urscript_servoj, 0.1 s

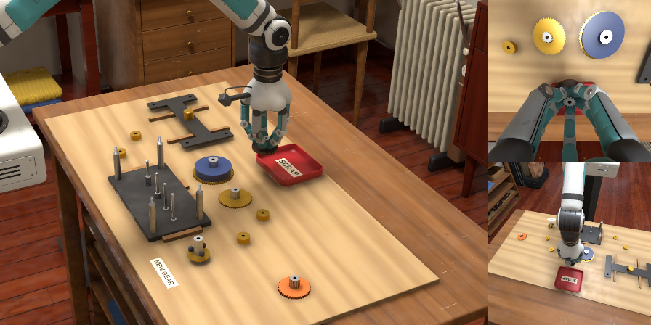R joints -6 52 83 0 45 -29, 671 66 868, -1 -1 -100, 81 58 -1, 10, tips 0 -12 146, 12 -4 146, 7 11 146, -8 11 147, -12 -3 146. Torso joints 724. Base. Camera -70 -1248 1748, 39 75 -53, 89 -46 1
servoj([-0.1072, 0.9023, 1.4537, -0.0053, 0.7933, -0.5110])
rq_move(239)
set_thumb([0.000, -0.012, 0.146])
set_index([0.012, -0.004, 0.146])
set_middle([0.007, 0.011, 0.146])
set_ring([-0.008, 0.011, 0.147])
set_little([-0.012, -0.003, 0.146])
set_torso([0.724])
set_base([0.000, 0.000, 0.0000])

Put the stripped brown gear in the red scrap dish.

servoj([-0.1079, 1.0261, 1.2357, -0.0048, 0.8792, -0.5109])
rq_move(229)
set_thumb([0.000, 0.010, 0.131])
set_index([-0.017, 0.009, 0.123])
set_middle([-0.010, -0.014, 0.123])
set_ring([0.012, -0.018, 0.122])
set_little([0.018, 0.004, 0.122])
